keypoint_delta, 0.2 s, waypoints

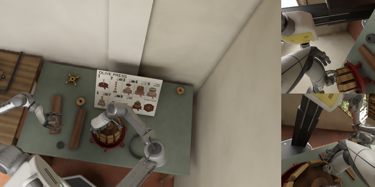R -77 1571 489, -3 100 -1, -91 -3 -40, 9, tips 16 35 134, 26 59 136, 7 60 136, -11 47 60. L -293 1528 525, 89 45 12, -17 9 98, 48, tips 13 -19 134, 26 -82 136, 6 -83 135, -11 -43 71. Base. Camera 1769, 10 90 43, 99 -11 0

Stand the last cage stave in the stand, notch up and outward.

R500500500517500507483499492t499491499i500515500m500512499r500499506 L500500500499501505501500496t500501500i500500500m500499500r500500500 B500500500
